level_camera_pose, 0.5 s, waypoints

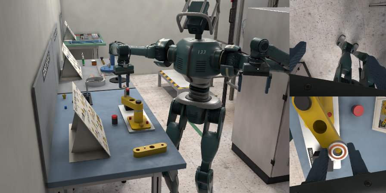R -120 531 1598, 0 100 0, -91 0 -41, 35. L 505 439 1265, 0 100 0, -98 0 20, 110. Base. Camera 1608, 0 35 94, 100 0 0
R470633650500600500409500459035 L626610566500600500402500520110 B500500500

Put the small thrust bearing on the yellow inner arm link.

R471634659500600500409500459000
